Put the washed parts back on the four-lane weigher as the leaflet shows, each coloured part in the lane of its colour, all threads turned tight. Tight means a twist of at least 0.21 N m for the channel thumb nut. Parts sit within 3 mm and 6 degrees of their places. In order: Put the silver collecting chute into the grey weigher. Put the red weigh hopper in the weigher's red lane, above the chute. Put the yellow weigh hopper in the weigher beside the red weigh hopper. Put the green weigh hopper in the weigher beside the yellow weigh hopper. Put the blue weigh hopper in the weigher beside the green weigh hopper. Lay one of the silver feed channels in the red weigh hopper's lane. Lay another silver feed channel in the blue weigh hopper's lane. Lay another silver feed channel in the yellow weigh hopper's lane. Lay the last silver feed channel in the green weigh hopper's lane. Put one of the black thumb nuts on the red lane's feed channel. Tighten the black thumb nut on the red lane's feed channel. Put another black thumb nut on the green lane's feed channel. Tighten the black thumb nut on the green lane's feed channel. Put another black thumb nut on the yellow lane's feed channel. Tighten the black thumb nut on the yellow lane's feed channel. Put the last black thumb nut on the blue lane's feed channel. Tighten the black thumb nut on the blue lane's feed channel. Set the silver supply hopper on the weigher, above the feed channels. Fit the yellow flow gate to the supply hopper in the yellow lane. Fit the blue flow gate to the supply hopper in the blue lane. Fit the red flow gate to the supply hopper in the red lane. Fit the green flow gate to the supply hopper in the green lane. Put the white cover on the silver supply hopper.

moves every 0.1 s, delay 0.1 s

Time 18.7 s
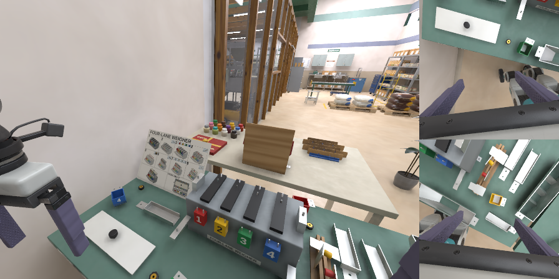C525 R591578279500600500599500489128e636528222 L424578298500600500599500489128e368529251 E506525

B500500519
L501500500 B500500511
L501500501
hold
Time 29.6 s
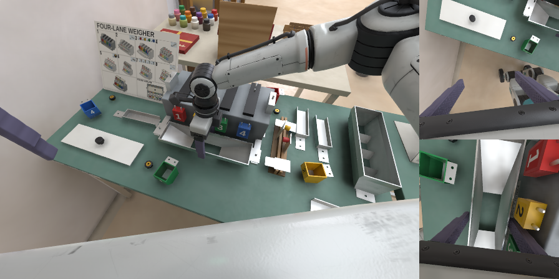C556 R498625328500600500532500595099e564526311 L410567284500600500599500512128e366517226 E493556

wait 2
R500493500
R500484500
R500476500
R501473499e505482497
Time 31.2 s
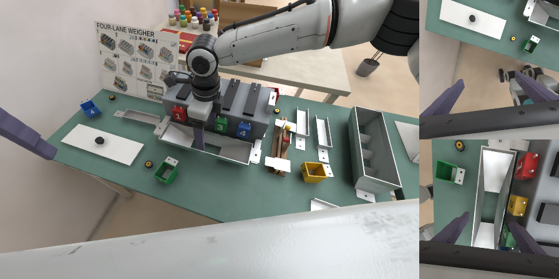C556 R498608328500600500532500595099e568516309 L410566284500600500599500512128e366517226 E493556

R507459505500497500493
R519458512500493500500e519481492
R532462519500488500493e526484491
R541467524499485500500e530491491
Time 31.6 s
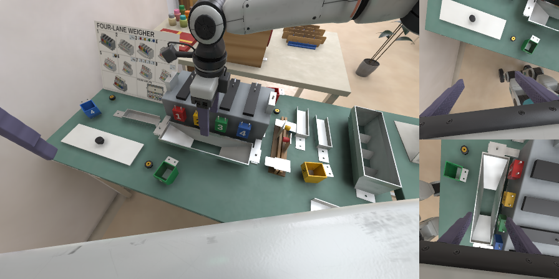C556 R505591332500600501525499597078e576509306 L410567284500600500599500512128e366517226 E493556

R544472527499483500493e530496491
R545474528500483499500e526497491
R545474528500483499493e523498491
R545474527500483500500e519498492
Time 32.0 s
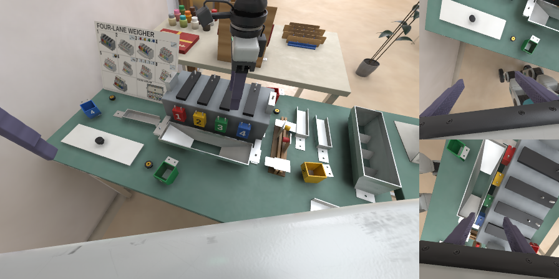C556 R524579344500600500500500600064e588508302 L410567284500600500599500512128e366517226 E493556

R545474528500483500496
R545474528501482499500
R544474527501483499500
R540477524500485499500
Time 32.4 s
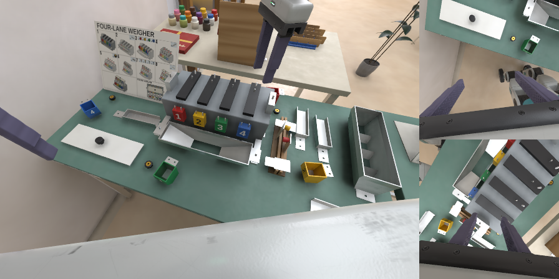C556 R543567356499600500474500597060e594507300 L410567284500600500599500512128e366517226 E493556

R534480521500487499500e498495499
R525485516501490499500e497494499
R516490511501493499500
R508495505
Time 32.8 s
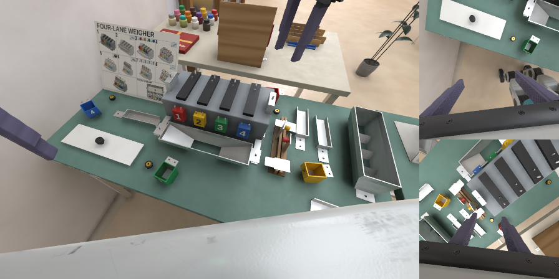C556 R557559364499600500458500591060e592506299 L410567284500600500599500512128e366517226 E493556

R503499502500499500500
hold
hold
B500500499
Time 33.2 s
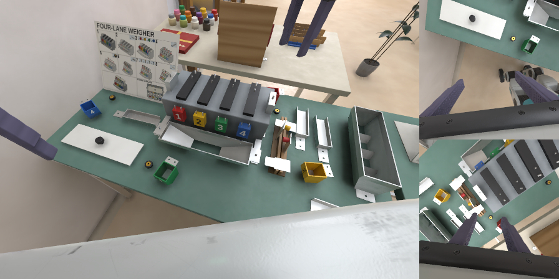C556 R558558365500600499456500590060e592506300 L410567284500600500599500512128e366517226 E493556

B500500493
B500500481
B500500467
R501500499 L501500501 B500500455
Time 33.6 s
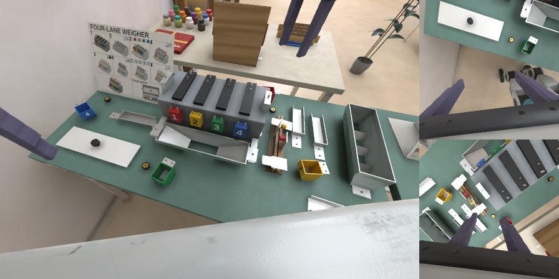C556 R558558365500600500456500590060e593506300 L410567284500600500599500512128e366517226 E493556

R502500499 L501500501 B500500445
B500500436
B500500430
L501500500 B500500426
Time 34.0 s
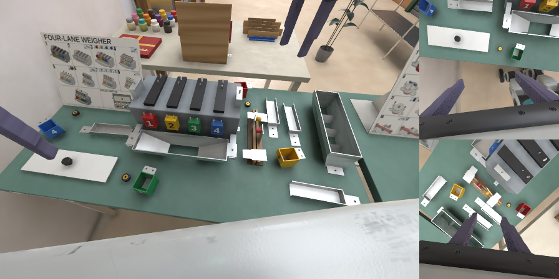C556 R559558364500600500456500590060e593506299 L410567284500600500599500512128e366517226 E493556

B500500426
B500500427
B500500432
B500500439
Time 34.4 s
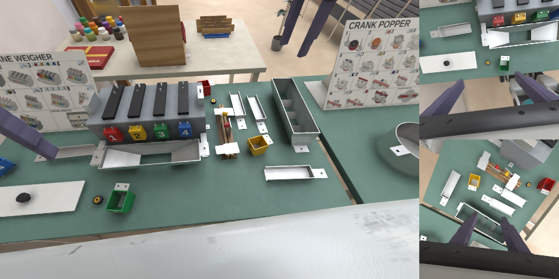C556 R559558364499600500456500590060e593506299 L410567284500600500599500512128e366516226 E493556

B500500448
B500500459
R499500500 L499500500 B500500471
B500500485
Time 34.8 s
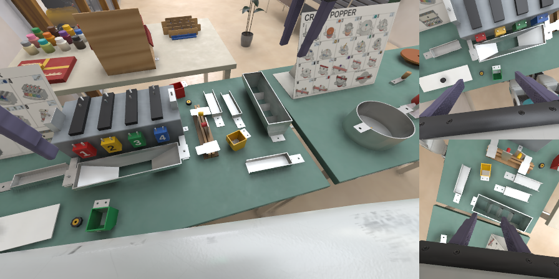C556 R558558364499600500456500590060e593506299 L410567284500600500599500512128e366516226 E493556

R498500501 L499500499 B498500496
L499500499 B492500501
B488500501
B491500500
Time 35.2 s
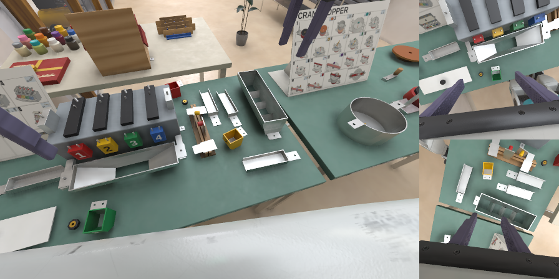C556 R558558365500600499456500590060e592506300 L410567284500600500599500512128e366517226 E493556

B497500502
B500500508
B501500516
B501500524
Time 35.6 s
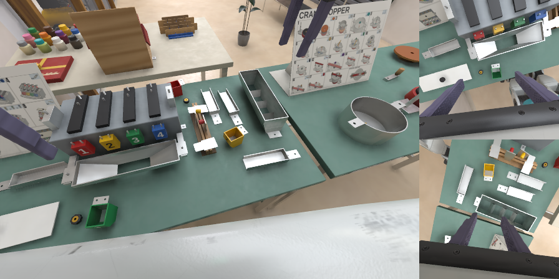C556 R558558365500600499456500590060e592506299 L410567284500600500599500512128e366517226 E493556

R499499499 B500500531
L499500500 B500500537
R499500500 L499500499 B500500544
B500500550
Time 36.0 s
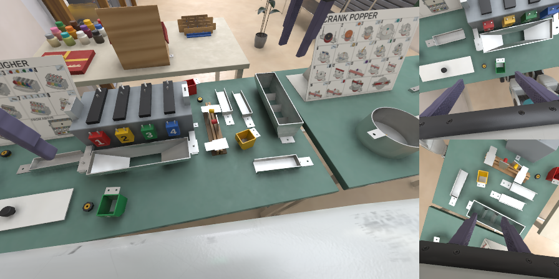C556 R558558365500600499456500590060e592506300 L410567284500600500599500512128e366517226 E493556

R499500500 B500500556
B500500561
B500500566
B500500570
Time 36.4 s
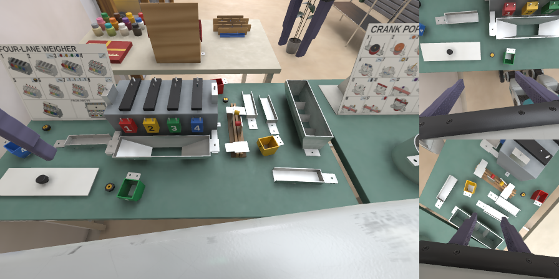C556 R558558365500600499456500590060e592506300 L410567284500600500599500512128e366517225 E493556

R499499500 B500500574
B500500577
B500500580
R500500500501499500500 L500500499 B500500581
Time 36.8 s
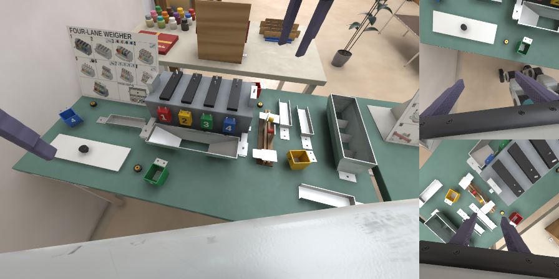C556 R558558365500600499456501590060e592506300 L410567284500600500599500512128e366517225 E493556

B500500582
R500500500500500500500 B500500583
B500500583
B500500582
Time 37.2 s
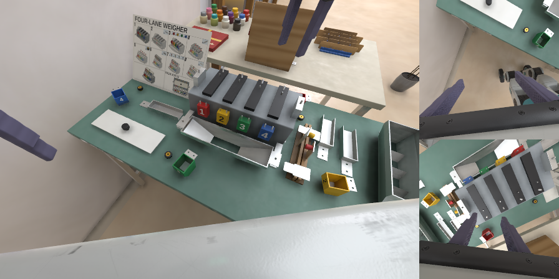C556 R557558365500600499455501590060e592506300 L410567284500600500599500512128e366517225 E493556

B500500581
B500500579
B500500576
B500500572
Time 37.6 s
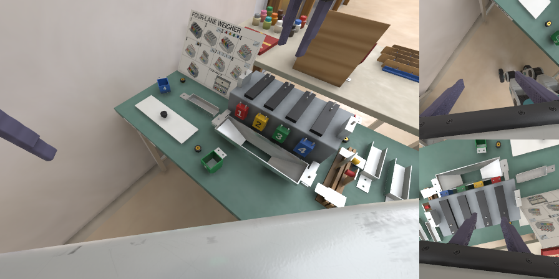C556 R557558365500600499455501590060e592506300 L410567284500600500599500512128e366517225 E493556

B500500568
B500500564
R501500500 B500500559
B500500553
